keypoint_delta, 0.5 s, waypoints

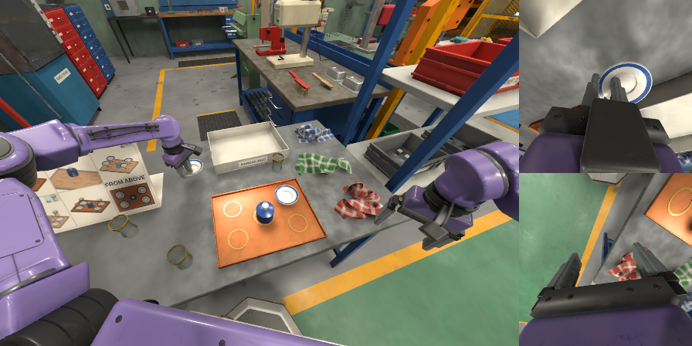R 347 405 178, 0 100 0, -80 0 59, 94. L -299 522 474, -1 100 1, 37 -1 93, 25. Base. Head 10 48. Camera 1396, 0 74 67, 100 0 0

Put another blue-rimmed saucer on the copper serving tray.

R500500500500500500500500500 L635502372514500484488499512 B500500500
